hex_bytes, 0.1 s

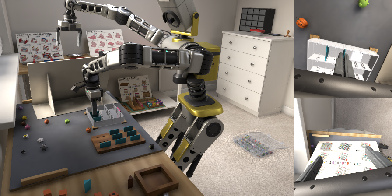R -432 234 1381, -14 99 -3, 75 13 65, 110. L -247 500 1067, 0 100 0, -42 0 91, 1. Base. Camera 551, 0 37 93, 100 -1 0

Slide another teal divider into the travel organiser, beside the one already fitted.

8008008008008008000008017FE816800800800FFA800800800
